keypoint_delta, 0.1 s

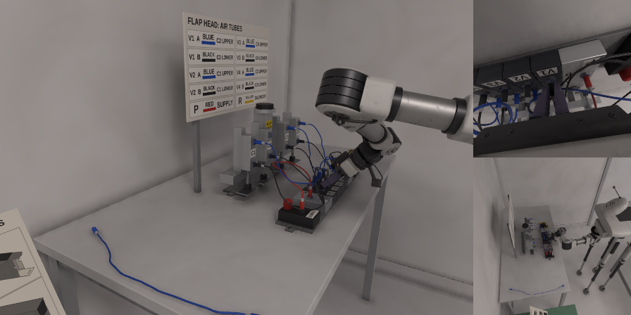R 290 378 994, -60 71 37, -52 0 -85, 10. Base. Camera 1300, 0 28 96, 100 -1 0

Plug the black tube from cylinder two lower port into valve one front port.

R499506500496501491507501509 B500500500
